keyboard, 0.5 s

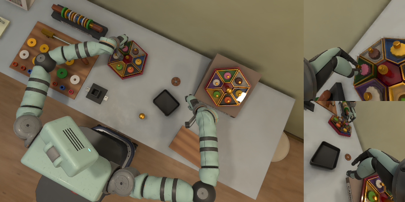R 202 1127 166, -1 100 0, -31 0 95, 10, tips 12 23 104, 13 56 105, 5 36 62. L -123 1210 497, 0 100 1, -54 1 -84, 3, tips 13 -27 104, 13 -48 106, 5 -37 55. Base. Camera 1279, 2 99 16, 100 -2 0

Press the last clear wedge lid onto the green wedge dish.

L> f7 x3 thumb 0 -4 -1 index 1 5 -2 middle 0 0 -1
